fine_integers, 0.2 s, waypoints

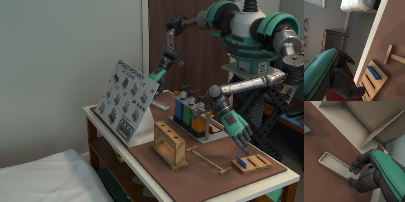R 449 -165 879, 0 0 -100, 98 21 0, 14, tips 15 33 124, 24 61 125, 6 61 125, -10 40 66, -22 39 60. L 458 511 921, -49 16 -86, -31 -95 0, 43, tips 15 -7 124, 15 -86 126, 6 -43 74, -10 -40 65, -21 -39 59. Base. Camera 1292 1424 1627, -42 -82 -40, -89 46 -1
44941,-16514,87890,19743,24436,13,1353,1516,3256,12421,2376,6078,12506,631,6141,12490,-983,4029,6617,-2160,3890,5985,45767,51093,92087,-29169,4599,8061,4251,1490,-737,12449,1488,-8636,12564,610,-4340,7408,-1001,-3995,6549,-2109,-3875,5943,0,0,0

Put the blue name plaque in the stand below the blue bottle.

44850,-16541,87837,19618,24612,-29,1319,1535,3295,12434,2374,6083,12505,559,6135,12508,-985,4034,6680,-2135,3891,6013,45925,51343,89838,-30067,1311,8074,4218,1483,-817,12447,1490,-8653,12564,612,-4341,7418,-1005,-3992,6503,-2071,-3880,5945,-10,-25,-1
